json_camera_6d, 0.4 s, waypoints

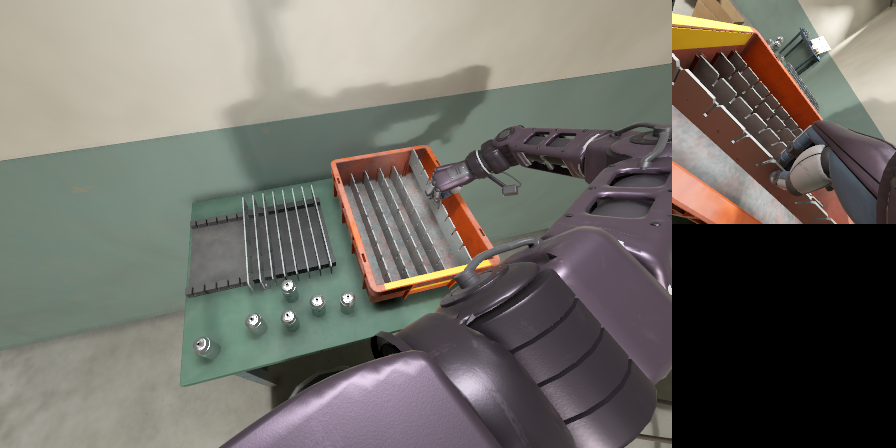R 256 -65 703, -5 40 92, -99 11 -11, 0, tips 13 31 105, 20 42 105, 5 42 104, -8 36 47, -18 35 43. Base. Head -33 56. Camera 660, 0 -56 -83
{"arm": {"position": [0.256, -0.065, 0.703], "rotation": [0.145, 0.911, -0.387, -0.988, 0.113, -0.105], "gripper": 0.000, "thumb": [0.013, 0.031, 0.105], "index": [0.020, 0.042, 0.105], "middle": [0.005, 0.042, 0.104], "ring": [-0.008, 0.036, 0.047], "little": [-0.018, 0.035, 0.043]}, "base": [0.000, 0.000, 0.000], "head": [-0.579, 0.976]}

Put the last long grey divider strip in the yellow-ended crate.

{"arm": {"position": [0.257, -0.061, 0.707], "rotation": [0.146, 0.909, -0.390, -0.988, 0.114, -0.102], "gripper": 0.000, "thumb": [0.014, 0.043, 0.101], "index": [0.019, 0.038, 0.104], "middle": [0.005, 0.038, 0.102], "ring": [-0.008, 0.036, 0.047], "little": [-0.018, 0.035, 0.043]}, "base": [0.000, 0.000, 0.000], "head": [-0.576, 0.976]}
